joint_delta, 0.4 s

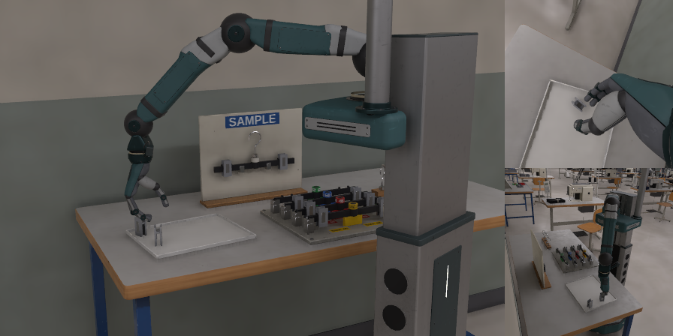R joints -37 74 62 44 -14, 514 348 103, -38 -47 -80, 51 62 -60, 44, tips 15 17 124, 21 77 126, 4 76 125. Torso joints 817. Base. Camera -796 1296 593, 69 -69 -23, -71 -70 -1

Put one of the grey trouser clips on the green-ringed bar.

R498553464483502500t500500500 B500500500
